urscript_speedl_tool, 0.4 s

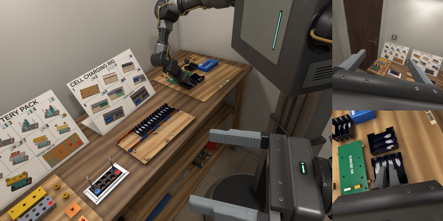R 58 723 1139, 45 79 42, 68 0 -73, 10. L 35 254 184, -94 7 34, 34 5 94, 110. Base. Camera 759, -6 63 77, 99 10 0

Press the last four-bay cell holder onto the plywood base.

speedl(in_tool([0.000, 0.000, 0.008, 0.00, 0.00, 0.00]), a=5) # right
rq_move(232) # right
speedl(in_tool([0.000, 0.000, 0.000, 0.00, 0.00, 0.00]), a=5) # left
rq_move(0) # left
set_base([0.000, 0.000, 0.000])
